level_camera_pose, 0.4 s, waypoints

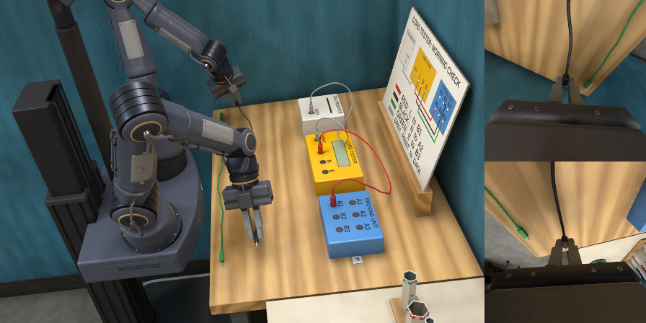R -92 931 915, 8 89 -44, 99 -12 -8, 11. L -145 919 1510, 17 93 32, -93 26 -26, 11. Camera 1003, -8 61 79, 99 13 0
R477733479508589456599488492011 L464730627517593532407526474011

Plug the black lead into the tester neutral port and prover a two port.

R494730483519594473589471464000 L473720610552585512429550450000
